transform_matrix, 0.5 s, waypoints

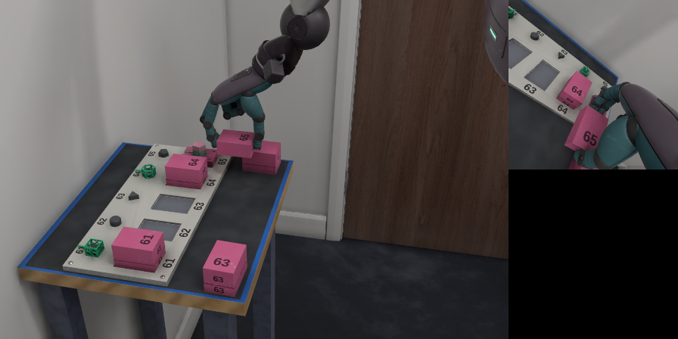R 513 -107 67, 0 0 -100, 100 1 0, 56, tips 15 8 125, 24 79 126, 7 79 125, -10 42 57, -22 41 51. Base. Camera 260 761 572, 21 -82 -53, -97 -24 -1
matrix: -0.010 1.000 0.003 0.513 1.000 0.010 0.003 -0.107 0.003 0.003 -1.000 0.067; gripper: 0.056; thumb: 0.015 0.008 0.125; index: 0.024 0.079 0.126; middle: 0.007 0.079 0.125; ring: -0.010 0.042 0.057; little: -0.022 0.041 0.051
base: 0.000 0.000 0.000

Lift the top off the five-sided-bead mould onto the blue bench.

matrix: -0.009 1.000 -0.001 0.484 1.000 0.009 0.004 -0.096 0.004 -0.001 -1.000 0.020; gripper: 0.041; thumb: 0.016 0.018 0.124; index: 0.023 0.073 0.125; middle: 0.006 0.073 0.123; ring: -0.011 0.042 0.057; little: -0.021 0.042 0.051
